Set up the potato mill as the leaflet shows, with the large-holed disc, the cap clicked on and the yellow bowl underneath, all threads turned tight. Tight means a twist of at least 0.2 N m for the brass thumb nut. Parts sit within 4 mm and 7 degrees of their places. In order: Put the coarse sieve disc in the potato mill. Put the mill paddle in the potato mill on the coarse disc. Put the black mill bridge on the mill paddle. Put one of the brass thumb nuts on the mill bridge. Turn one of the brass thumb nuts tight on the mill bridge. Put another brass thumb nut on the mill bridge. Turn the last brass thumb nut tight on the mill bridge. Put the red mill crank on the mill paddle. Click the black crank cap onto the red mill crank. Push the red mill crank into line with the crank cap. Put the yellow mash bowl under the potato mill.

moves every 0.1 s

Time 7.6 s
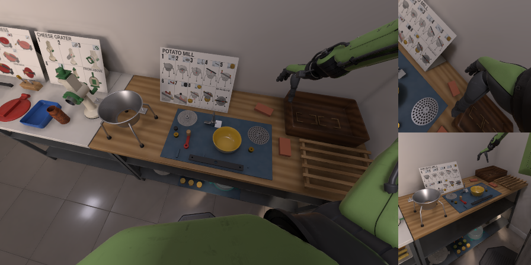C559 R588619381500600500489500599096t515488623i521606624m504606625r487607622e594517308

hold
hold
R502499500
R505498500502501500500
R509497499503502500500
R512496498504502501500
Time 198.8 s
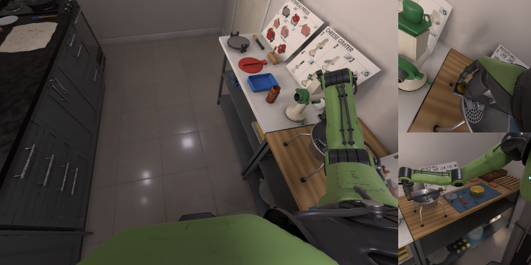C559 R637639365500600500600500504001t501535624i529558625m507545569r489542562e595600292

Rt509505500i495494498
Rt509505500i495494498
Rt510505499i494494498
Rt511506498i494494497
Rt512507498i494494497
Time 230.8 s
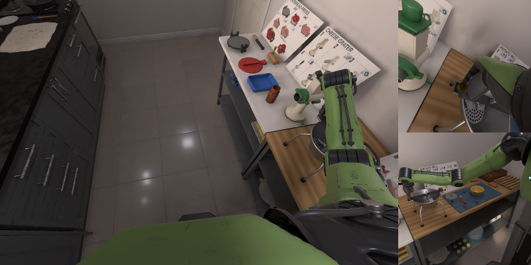C559 R637640365500600500600500504012t515528625i515565626m507545569r489542562e595600291

Rt502496500i499505500
Rt499497500i501503500
Rt492499500i507501500
Rt486503500i513497500
Rt485507500i515493500
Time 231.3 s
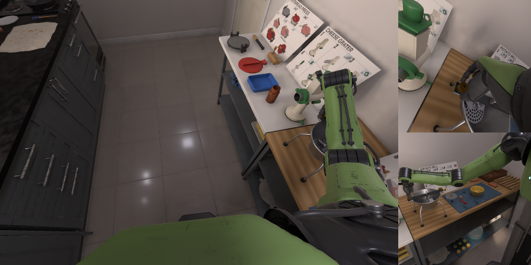C559 R637640365500600500600500504015t506526625i525567626m507545569r489542562e595600291

Rt490508499i510492499
R500500500t499509499i502491499
Rt505510499i495490498
Rt508510499i493490497
Rt509506500i495494498
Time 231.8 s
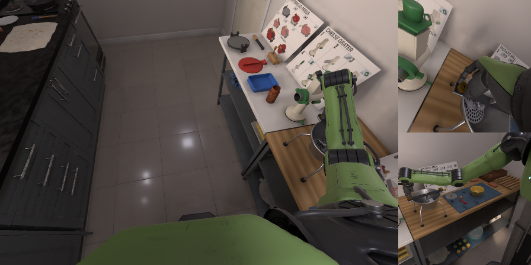C559 R637640365500600500600500504002t501535624i528558625m507545569r489542562e595600291

hold
Rt510505499i495494498
Rt510506498i494494497
Rt511506498i493494497
Rt511507498i493493497
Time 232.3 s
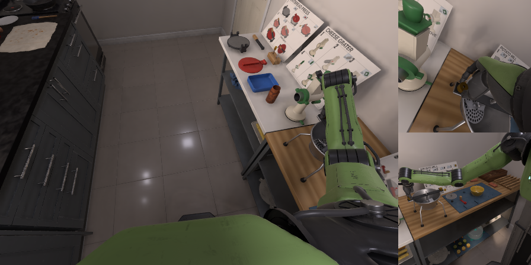C559 R637640365500600500600500504008t507530625i522562626m507545569r489542562e595600291

Rt511509497i494492497
Rt510510497i495491497
Rt508511497
Rt503499500i498502500
Rt502496500i499505500
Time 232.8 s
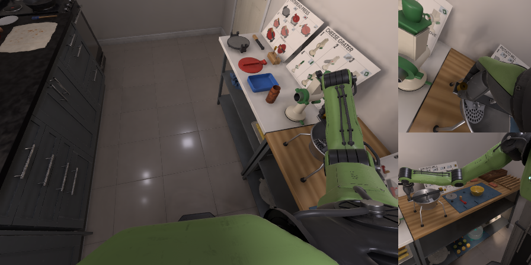C559 R637640365500600500600500504013t516527625i515565626m507545569r489542562e595600291

Rt501496500
Rt495498500i504503500
Rt488501500i511499500
Rt484506500i515494500
Rt487508500i513492500
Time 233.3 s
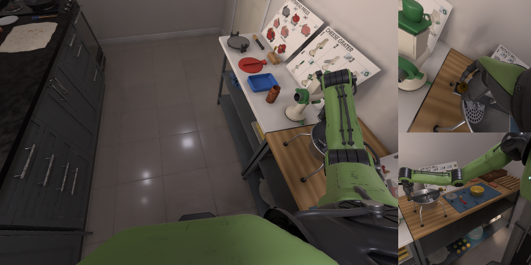C559 R637640365500600500600500504013t503527625i528565626m507545569r489542562e595600291

Rt495509499i505492499
Rt504510499i498491498
Rt508511499i494490498
Rt509506500
Rt509505500i495494498
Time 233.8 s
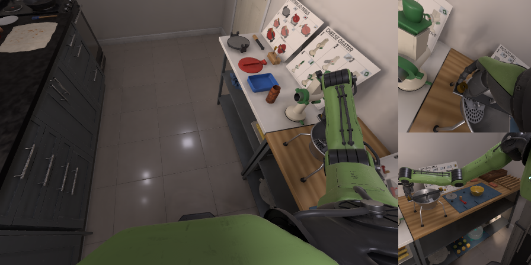C559 R637640365500600500600500504002t502535625i529558626m507545569r489542562e595600291

Rt509505499i495494497
Rt510505499i494494497
Rt511506498i494494497
Rt511507498i493494497
Rt511508497i493493497
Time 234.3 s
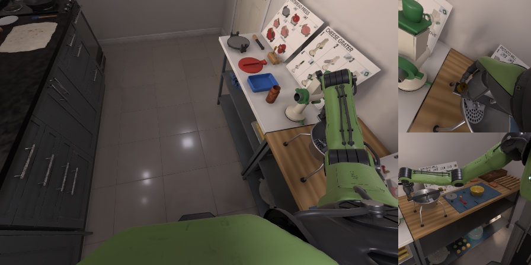C559 R637640365500600500600500504008t507530625i523562625m507545569r489542562e595600291

Rt511509497i494492497
hold
Rt505500500i498501500
Rt503498500i499503500
Rt502496500i499505500
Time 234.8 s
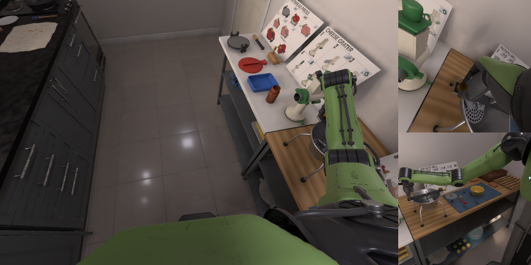C559 R637640365500600500600500504013t516527625i515565625m507545569r489542562e595600291

Rt498497500i502503500
Rt490499500i508501500
Rt485504500i514496500
Rt484508500i514493500
Rt491509500i508492500
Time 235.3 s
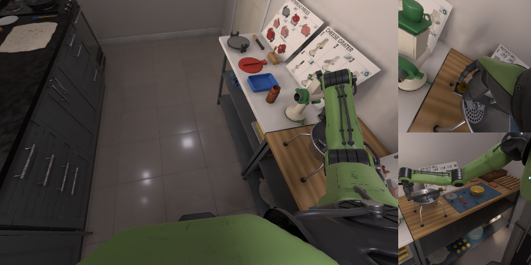C559 R637640365500600500600500504010t500529625i530563626m507545569r489542562e595600291

Rt500510499i500491499
Rt508511499i495490498
Rt509510499i494490498
Rt509505500i495494498
Rt509505500
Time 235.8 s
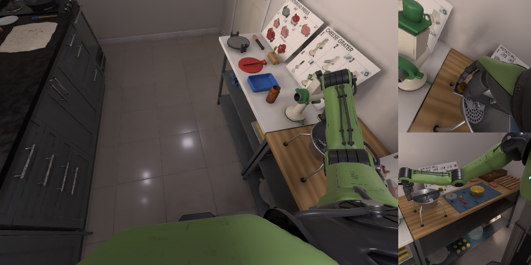C559 R637640365500600500600500504002t502535625i528559626m507545569r489542562e595600291

Rt510505499i494494497
Rt511505498i494494497
Rt511506498i493494497
Rt512507498i494493497
Rt511509497i494492497
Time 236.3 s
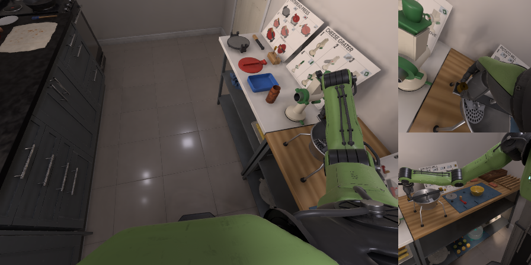C559 R637640365500600500600500504010t510529625i520563626m507545569r489542562e595600291

Rt510510497
Rt508511497
Rt503499500i498502500
Rt503496500i499505500
Rt501496500
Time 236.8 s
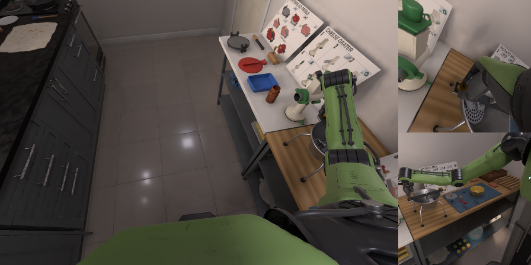C559 R637640365500600500600500504015t516526625i515567625m507545569r489542562e595600291

Rt494498500i505502500
Rt487502500i512498500
Rt484507500i515494500
Rt488509500i511492500
Rt496509499i503492499
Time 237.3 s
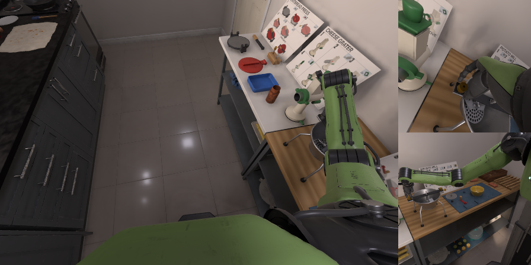C559 R637640365500600500600500504008t499531625i531562626m507545569r489542562e595600291

Rt505510499i497491498
Rt509510499i494490498
Rt509506500i495493499
Rt509505500i495494498
Rt510505499i495494497
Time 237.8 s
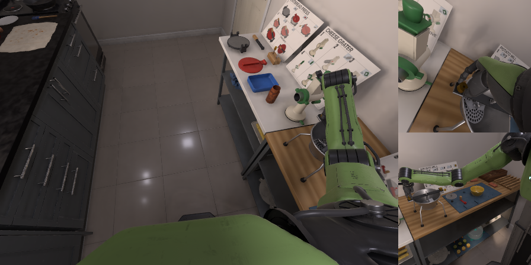C559 R637640365500600500600500504003t502534625i528559626m507545569r489542562e595600292

Rt510505499i494494497
Rt511506498i494494497
Rt511507498i493493497
Rt512508497i494493497
Rt511509497i495492497
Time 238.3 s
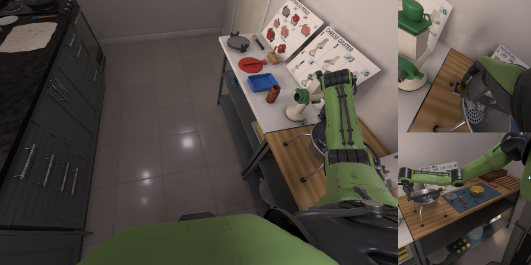C559 R637640365500600500600500504010t510529625i518563626m507545569r489542562e595600291

Rt510510497
Rt506500500i497501500
Rt505497500i498504500
Rt504496500i499505500
Rt498497500i503503500
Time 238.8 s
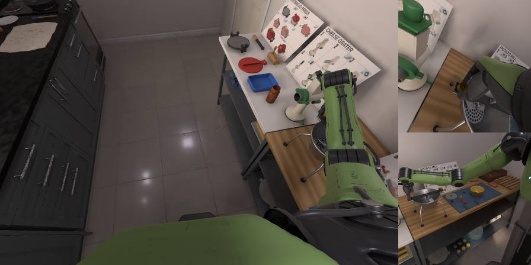C559 R637640365500600500600500504015t516526625i515567625m507545569r489542562e595600291

Rt490500500i510500500
Rt484505500i514495500
Rt485508500i513493500
Rt493509499i506492499
Rt502510499i499491498
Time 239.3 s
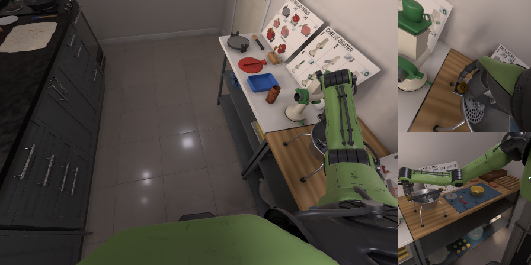C559 R637640365500600500600500504005t499533625i531560625m507545569r489542562e595600291

Rt508511499i494489498
Rt510506500
Ri495493498
Rt509505499i495494497
Rt510505499i495494497
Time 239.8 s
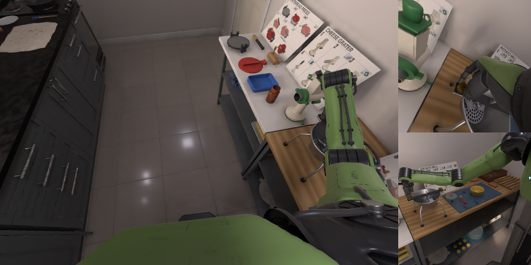C559 R637640365500600500600500504003t502534624i527559625m507545569r489542562e595600291

Rt511505498i494494497
Rt513506498i494494497
Rt514506498i493494497
Rt514507498i493493497
Rt514508499i495492498
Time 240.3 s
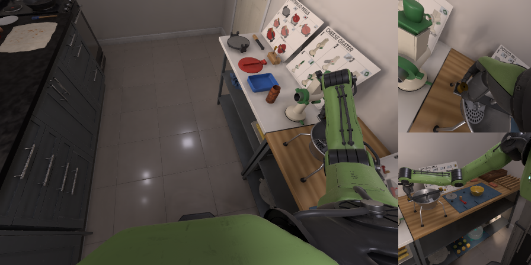C559 R637640365500600499600500504009t508530624i517563625m507545569r489542562e595600291

Rt510499501i496501500
Rt508497500i498503500
R499500502t507495500i499505500
R499500502t501497500i501504500
Rt493499500i507501500
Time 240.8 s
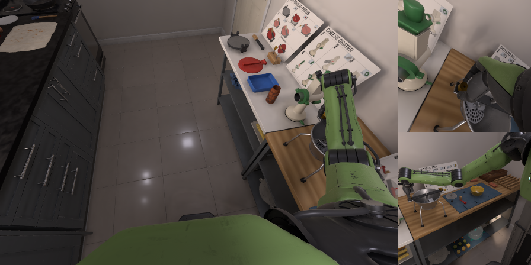C559 R637640365500600500600500504017t516525624i516568625m507545569r489542562e595600291

R500499499t486503500i513497500
Rt484507500i514493500
Rt490508500i510492500
Rt498509500i502492499
Rt506510499i496490498
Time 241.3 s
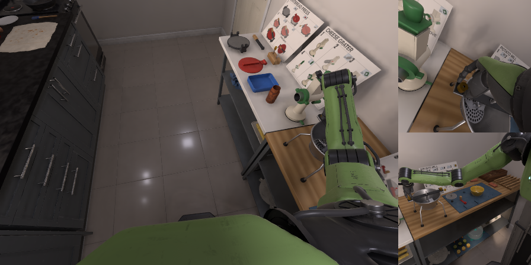C559 R637640365500600500600500504003t500534625i530559625m507545569r489542562e595600291

Rt508510499i493490497
Rt509506500i495493498
Rt509505500i495494498
Rt510505499
Rt511505498i494494497
R500500499t512506498i493495497
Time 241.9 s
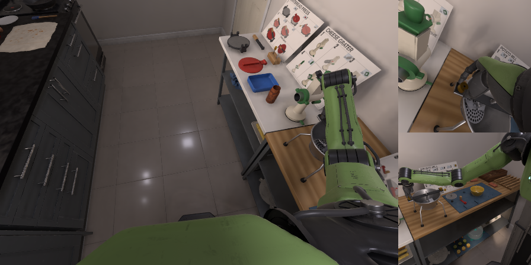C559 R637640365500600500600500504005t503533624i526559626m507545569r489542562e595600291

Rt513507498i493494497
Rt513508498i493493497
Rt513508498i495492497
Rt512509498
Rt508507498i499493498
